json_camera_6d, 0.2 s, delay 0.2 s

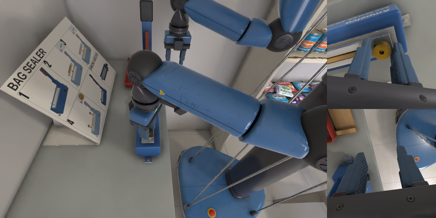R 46 -196 664, -6 65 75, 100 -1 8, 46. L -49 65 489, -6 65 75, -41 67 -62, 32. Base. Camera 518, 5 -65 -76
{"right": {"position": [0.046, -0.196, 0.664], "rotation": [-0.061, -0.757, 0.651, 0.997, -0.010, 0.082], "gripper": 0.046}, "left": {"position": [-0.049, 0.065, 0.489], "rotation": [0.912, 0.342, -0.227, -0.407, 0.675, -0.616], "gripper": 0.032}, "base": [0.000, 0.000, 0.000]}

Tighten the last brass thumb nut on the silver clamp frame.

{"right": {"position": [0.046, -0.196, 0.664], "rotation": [-0.061, -0.756, 0.652, 0.996, -0.009, 0.083], "gripper": 0.046}, "left": {"position": [-0.049, 0.065, 0.489], "rotation": [0.903, -0.290, 0.317, 0.426, 0.697, -0.576], "gripper": 0.032}, "base": [0.000, 0.000, 0.000]}
